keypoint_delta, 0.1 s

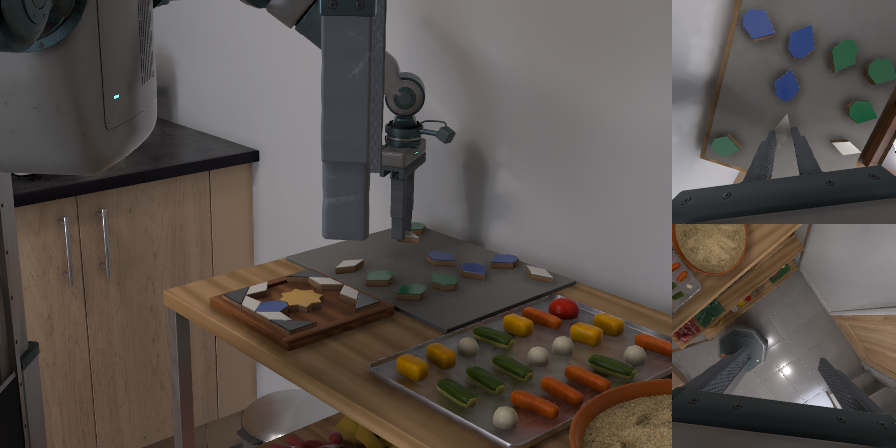R 13 155 550, 0 100 0, -10 0 -100, 128. L 128 571 1690, 0 100 1, -39 1 -92, 29. Base. Camera 1487, 0 32 95, 100 -1 0

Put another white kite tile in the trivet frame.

R499500500500500499500500499 L445494452514500500487500498 B500500500
